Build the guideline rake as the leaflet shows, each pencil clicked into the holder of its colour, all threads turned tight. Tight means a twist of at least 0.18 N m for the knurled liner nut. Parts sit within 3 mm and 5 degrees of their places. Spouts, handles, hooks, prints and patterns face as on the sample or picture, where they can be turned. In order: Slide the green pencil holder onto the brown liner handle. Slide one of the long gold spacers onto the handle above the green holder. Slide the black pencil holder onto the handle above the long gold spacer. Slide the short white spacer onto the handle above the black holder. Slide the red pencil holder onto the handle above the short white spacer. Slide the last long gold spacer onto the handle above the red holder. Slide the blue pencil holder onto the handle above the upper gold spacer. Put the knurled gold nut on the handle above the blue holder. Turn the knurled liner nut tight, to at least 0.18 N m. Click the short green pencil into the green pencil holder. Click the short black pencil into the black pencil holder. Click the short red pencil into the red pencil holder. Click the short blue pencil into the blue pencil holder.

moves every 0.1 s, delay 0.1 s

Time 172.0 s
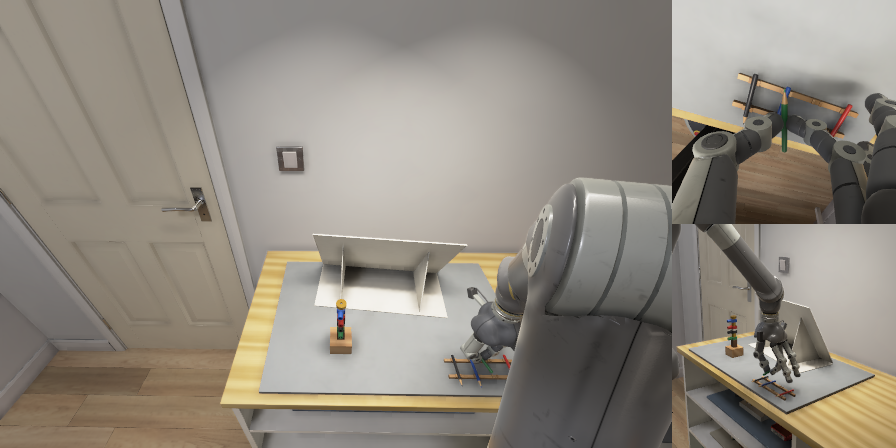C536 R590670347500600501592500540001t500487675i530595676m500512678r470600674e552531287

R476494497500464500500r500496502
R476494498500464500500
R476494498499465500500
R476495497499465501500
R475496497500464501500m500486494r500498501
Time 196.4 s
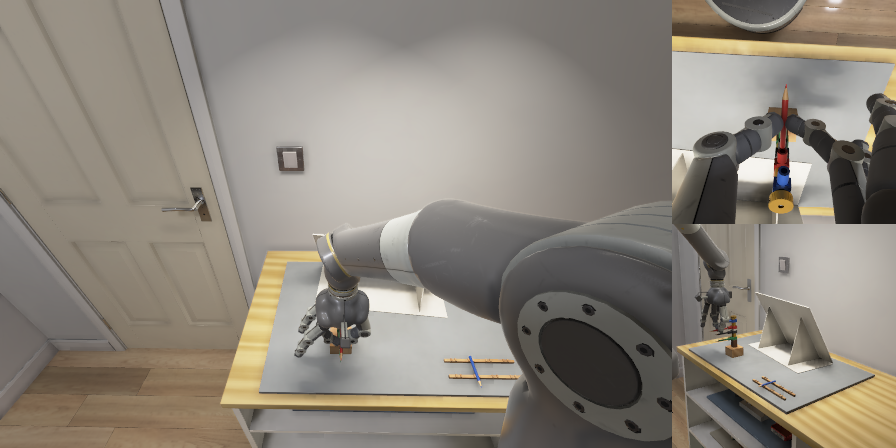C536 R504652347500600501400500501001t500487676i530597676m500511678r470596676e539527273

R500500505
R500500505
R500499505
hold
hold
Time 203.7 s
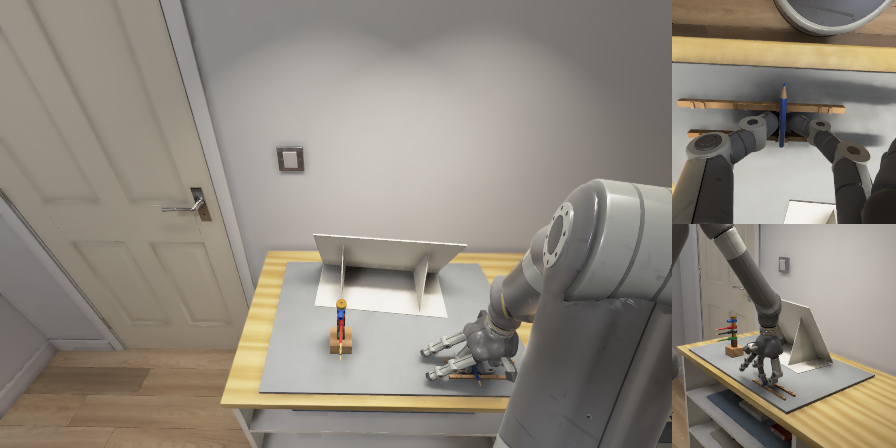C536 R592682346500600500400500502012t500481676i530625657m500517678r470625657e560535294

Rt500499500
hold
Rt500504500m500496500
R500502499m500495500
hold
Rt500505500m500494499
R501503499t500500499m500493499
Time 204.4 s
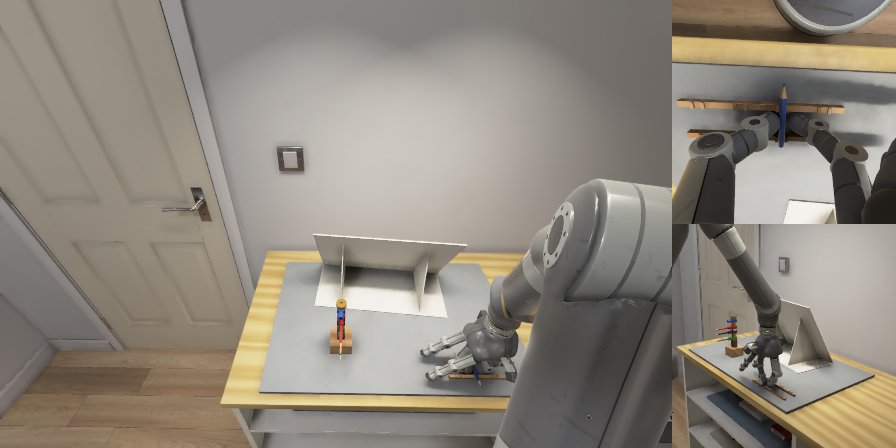C536 R592682346500600500400500502008t500484676i530625657m500515679r470625657e560535294

hold
R499502499499500500500t500502500m500497499
R500499499t500507498i500497503m500492497r500496504
R500495499t500511496i500493506m500487494r500493506
R500490500t500511496i500493506m500485493r500493506
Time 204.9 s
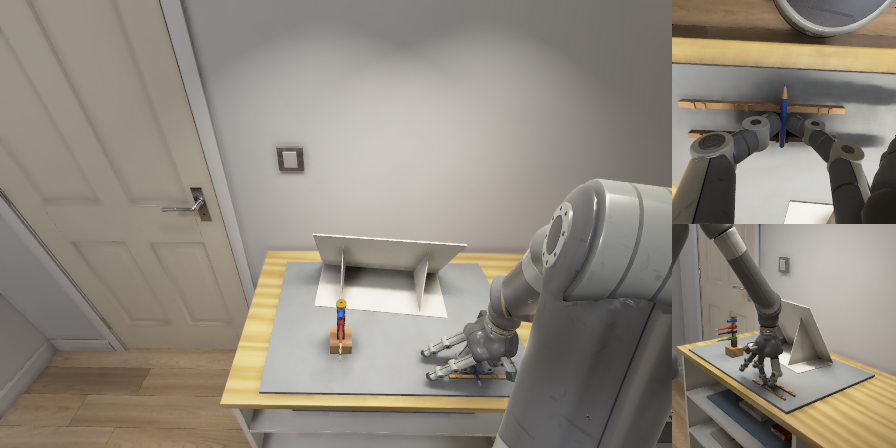C536 R592682345500600500400500502002t500485675i530622659m500511678r470622660e559535293

R500487500i500492506r500492506
R500486500i500492506r500492506
R500487500i500492506m500485493r500492506
Ri500492505r500492505
R500498500i500492505r500492505
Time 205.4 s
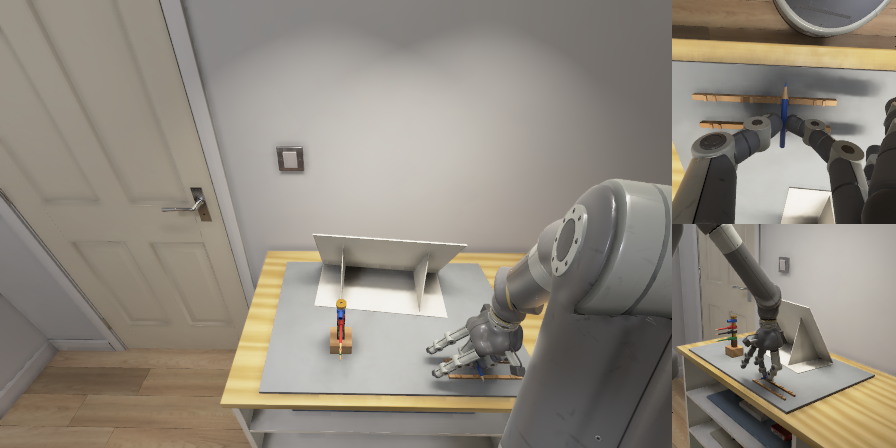C536 R592675345500600500400500502001t500486675i530610669m500511678r470610669e558533289

Ri500493504r500492505
Ri500492504r500492505
R499499500
R493492500i500494503r500497501
R485483500i500494503r500499500
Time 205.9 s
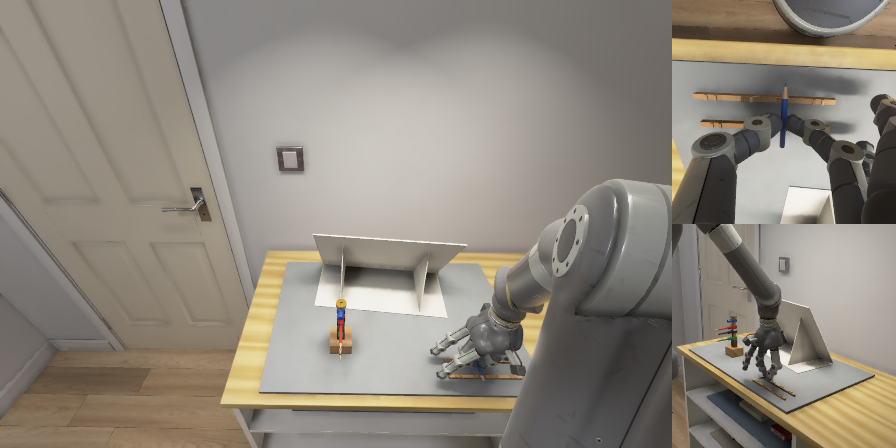C536 R590674345500600500400500502001t500486675i530599674m500511678r470599675e557532287

R474478499
R466478498500501500500r500497501
R459478498
R455477497r500496501
R453478496
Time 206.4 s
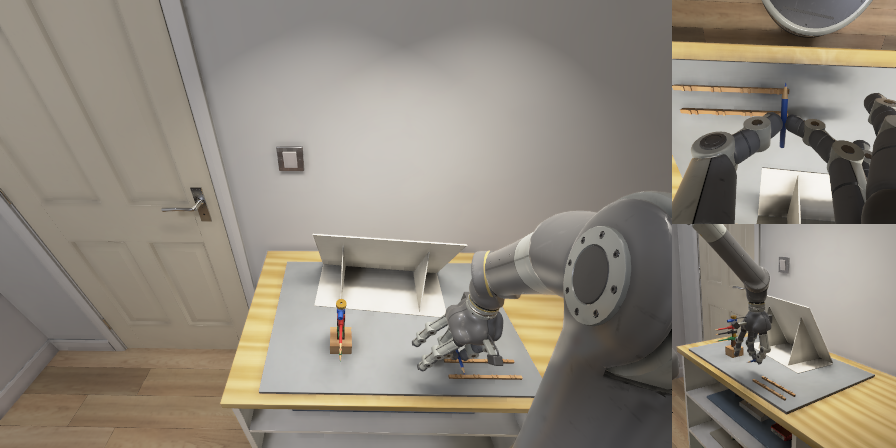C536 R571662344501600500400501503001t500486675i530595676m500511678r470596676e549527273

R453479496500501500500
R452480496
R452481495499501501500
R452483495
R451484496
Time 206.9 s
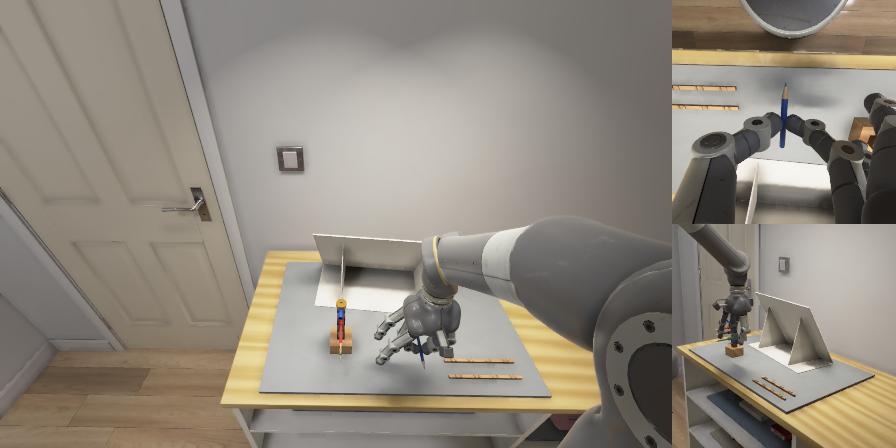C536 R545651342501600500400501504001t500486675i530595676m500511678r470594676e544525261

R450486498500501501500
R449488499
R449491501
R450493504
R454496506500501501500
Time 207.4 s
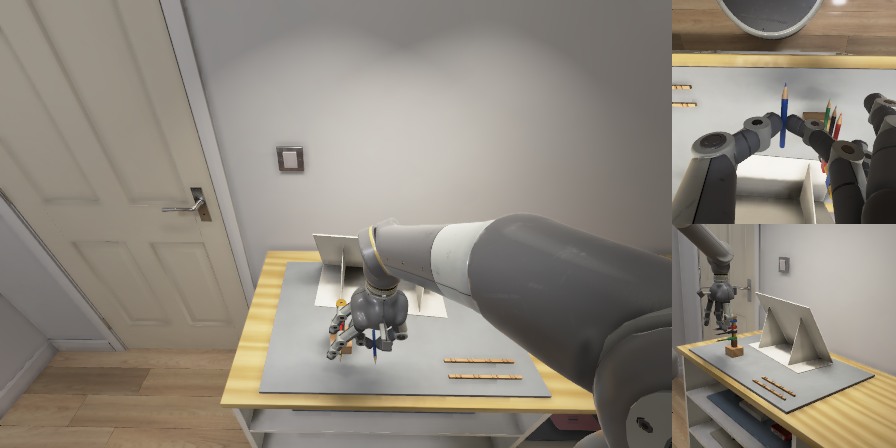C536 R517645342501600500400501505001t500486675i530595676m500511678r470594676e542525260

R461498507
R471500509
R481502510
R491502507
hold
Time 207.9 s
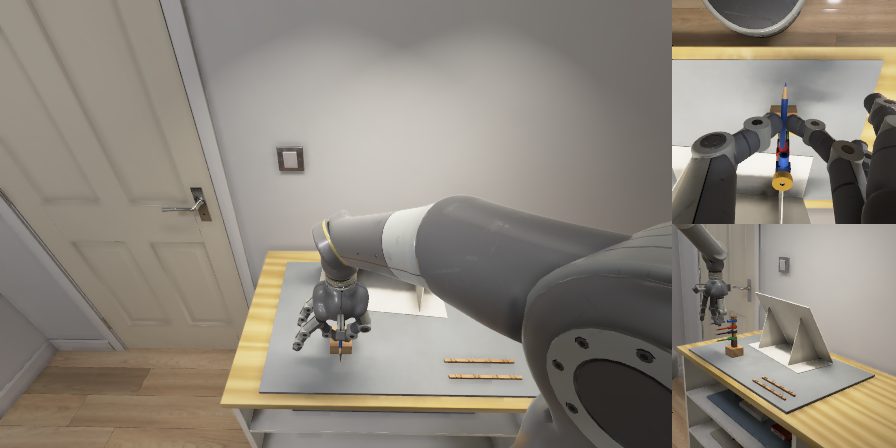C536 R503645346501600500400501506001t500486675i530595676m500511678r470594676e539526268

hold
hold
R499500502500502500500
R499499505500503500500
R499499506500502501500
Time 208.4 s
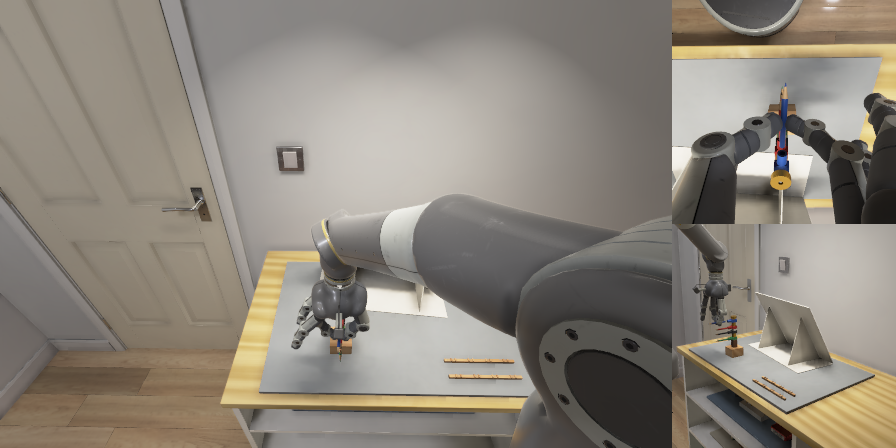C536 R503645347500600500400500509001t500486675i530595676m500511678r470594676e539527269

R500500505
R501500504
R501500505
R501500505
R500500505
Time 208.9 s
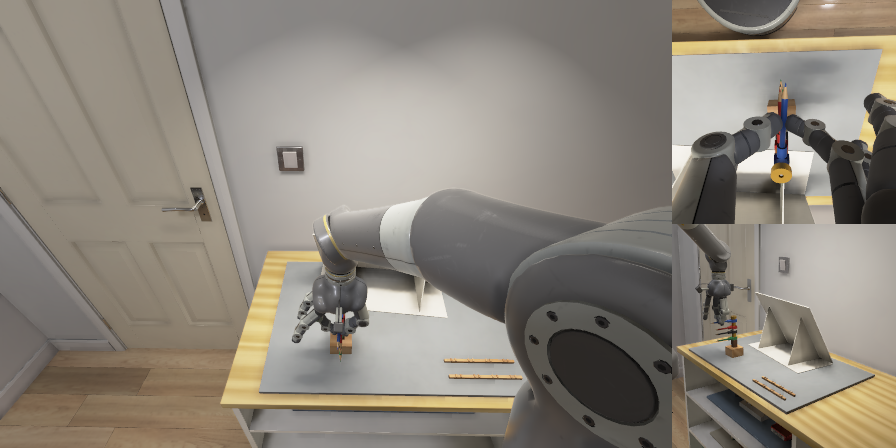C536 R503645350500600500400500509001t500486675i530595676m500511678r470594676e539527271

R500500503
hold
hold
R500500503
R501500507
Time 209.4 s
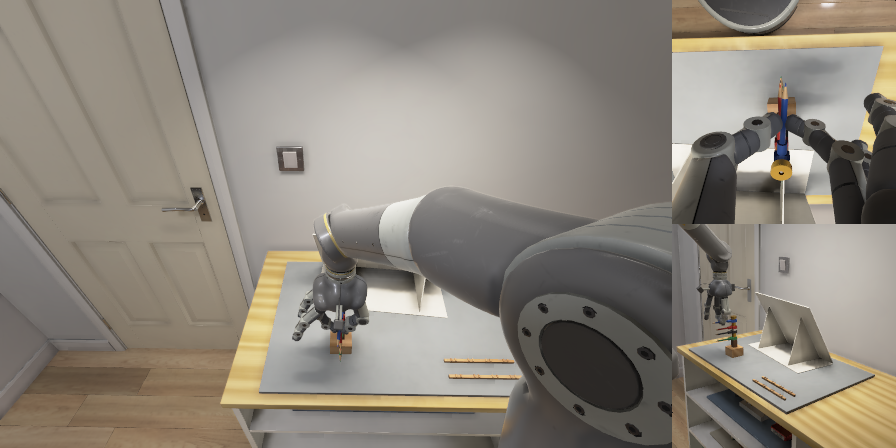C536 R503645351499600500400499509001t500486675i530595676m500511678r470594676e539527272

R501500509
R501500509
R501499507
R501499505
hold
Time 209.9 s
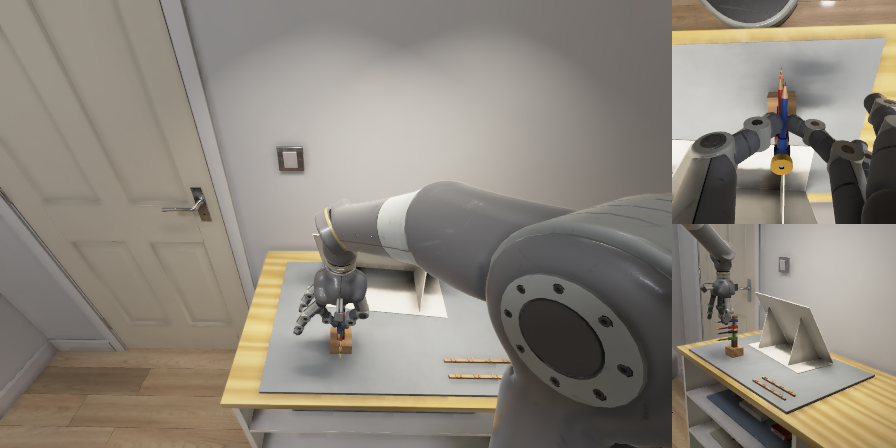C536 R503644354500600500400500509001t500486675i530595676m500511678r470594676e538528276

hold
R500500500
R500500498
R500500495
R499500493
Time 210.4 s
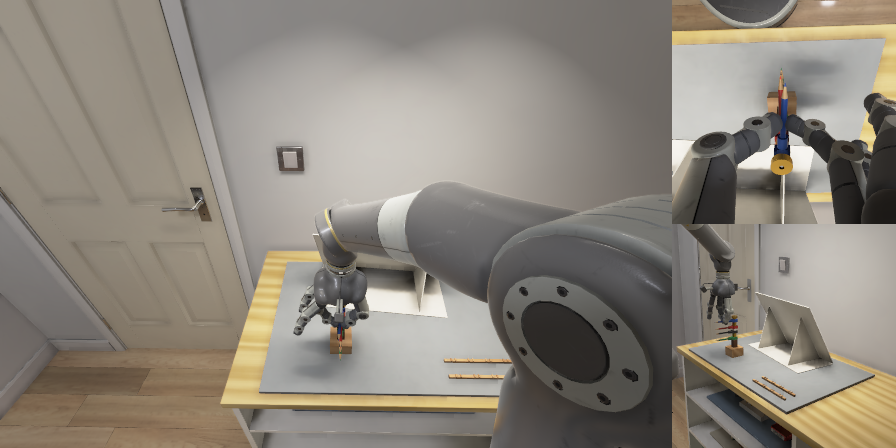C536 R503644353500600500400500509001t500486675i530595676m500511678r470594676e538528274

R499500494
hold
hold
hold
R504500501500496499500
R508500503500492499500
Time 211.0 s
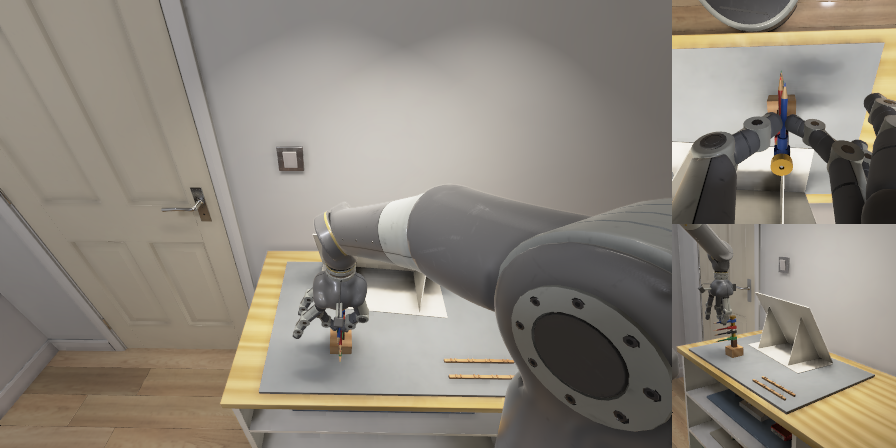C536 R503645352500600500400500508001t500486675i530595676m500511678r470594676e539527273

R508500502
R506500501
hold
R502500500500500500500
R498500500
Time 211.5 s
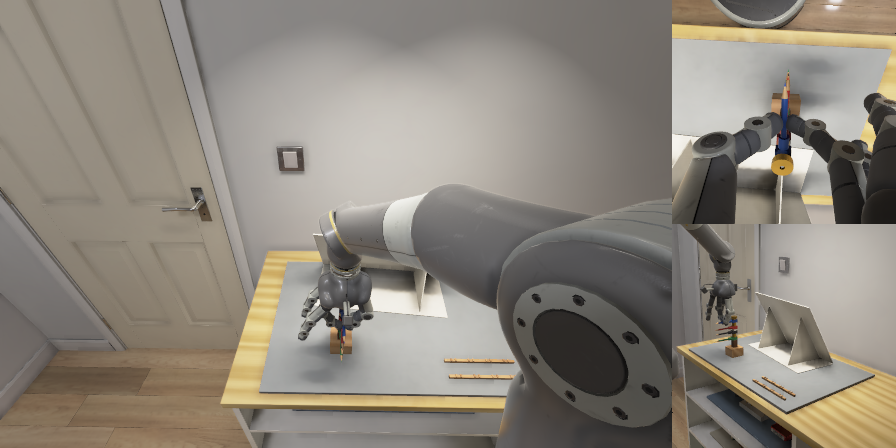C536 R506645353500600500400500502001t500487675i530595676m500511678r470594676e539527273

R495500500
R495500500
hold
hold
hold
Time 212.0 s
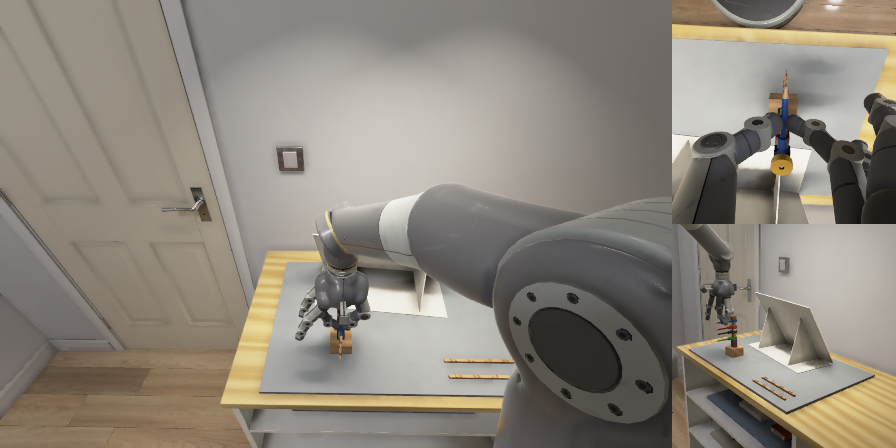C536 R504645353500600500400500502002t500486675i530595676m500512678r470594676e539527274

Rt500505498m500492497
Rt500499500m500499500
Rt500498500m500501500
Rt500497500m500503500
Rt500497500m500504500
Rt500492500i500508496m500509500r500509496
Rt500484500i500517491m500516500r500516492
Rt500481500i500520488m500519500r500521488
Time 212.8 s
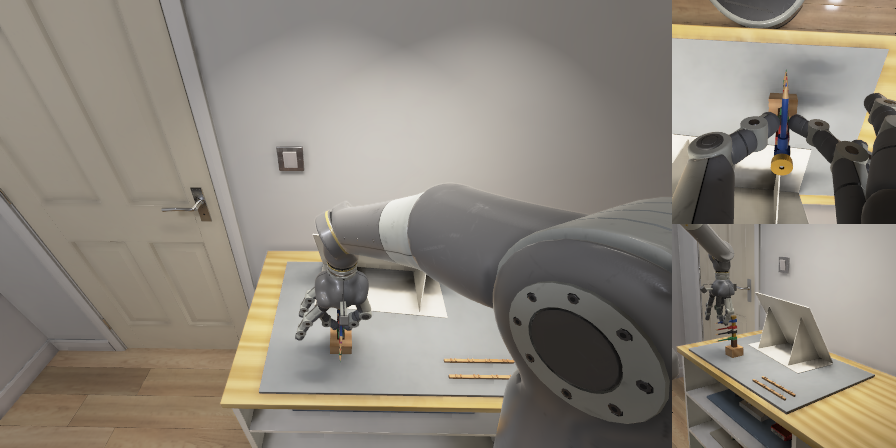C536 R504645353500600500400500502015t500480676i530599675m500519678r470599674e539527274

Rt500485500i500519487r500519488
Rr500514490
Ri500509493r500508493
Ri500505496r500504496
Ri500503497r500503497
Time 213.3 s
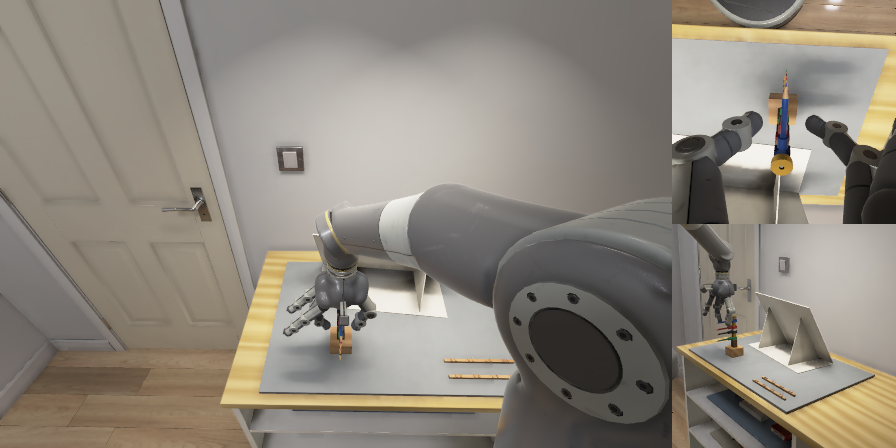C536 R504645353500600500400500502049t500463676i530623659m500535678r470622660e539527274

hold
R500494500
R498484501
R490476504r500504496
R477475509r500504496
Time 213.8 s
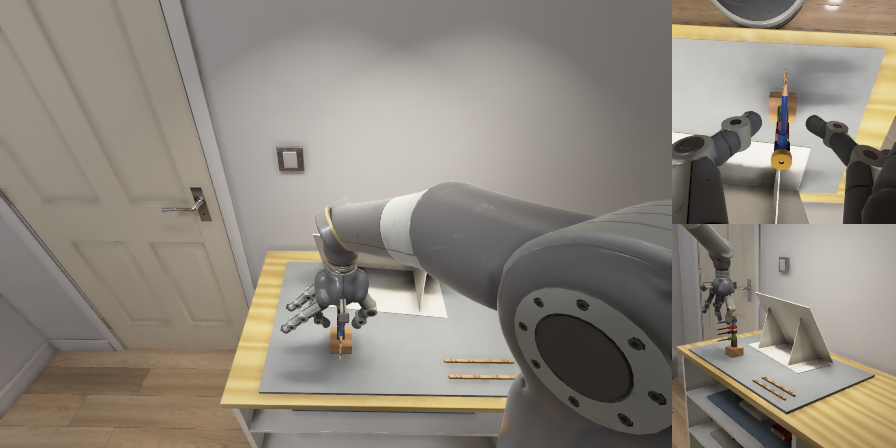C536 R503640353500600500400500502049t500463676i530624657m500535678r470622659e539527272

R468479513
R466484513r500503497
R470487511
R476491509
R485495506
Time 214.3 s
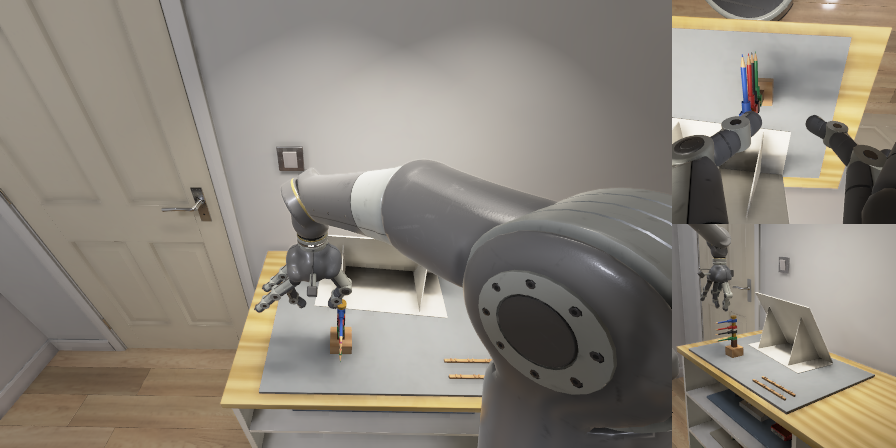C536 R487630359501600500400501502050t500463676i530624657m500536678r470621660e535529280

Rr500503497
R499500500
hold
Rr500503497
hold
hold
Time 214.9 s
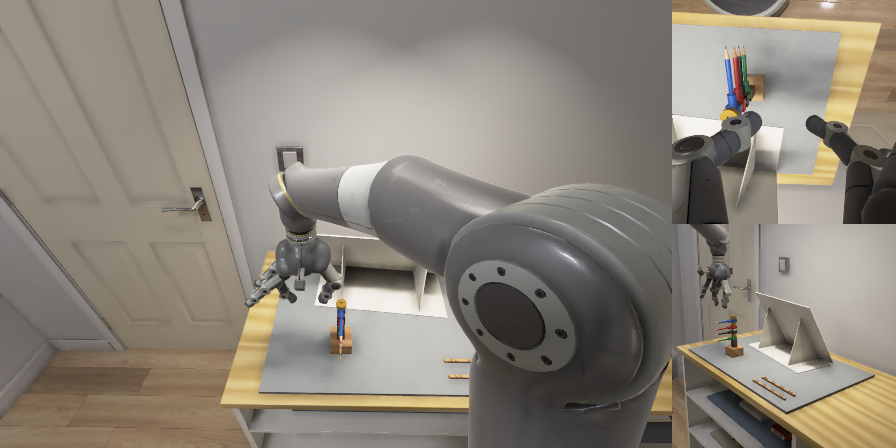C536 R484629360500600500400500502050t500463676i530624657m500536678r470619662e534530281

Rr500503497
hold
Rr500503497
Rr500503497
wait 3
Rr500506495
hold
hold
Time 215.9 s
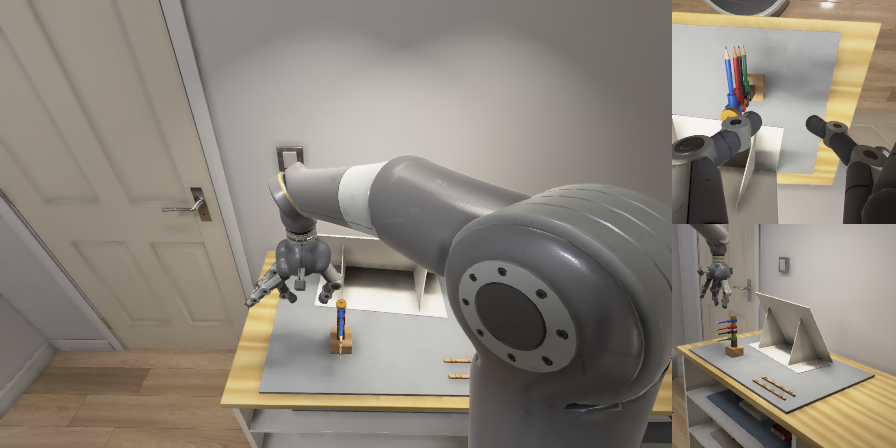C536 R484629360500600500400500502050t500463676i530624657m500536678r470617663e534530281

Rr500505496
Rr500505496
Rr500505496
Rr500504496
done
